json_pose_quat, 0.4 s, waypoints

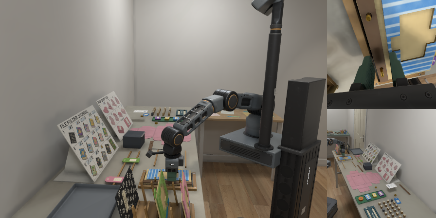R 125 607 52, 10 -10 -99, 70 -70 14, 30. Base. Camera -604 1317 581, 72 -65 -22, -67 -74 1
{"arm": {"position": [0.125, 0.607, 0.052], "rotation": [0.063, 0.921, 0.383, 0.026], "gripper": 0.030}, "base": [0.000, 0.000, 0.000]}

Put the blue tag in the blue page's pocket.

{"arm": {"position": [0.213, 0.558, 0.100], "rotation": [0.047, 0.815, 0.577, 0.023], "gripper": 0.060}}
